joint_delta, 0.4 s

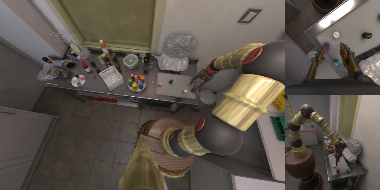R joints 16 14 33 95 1 38 4, 546 -144 154, 0 1 -100, 36 93 1, 55. Torso joints 263. Base. Camera 31 206 928, 34 10 -93, 27 -96 0

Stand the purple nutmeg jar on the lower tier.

R544542499462493495463500
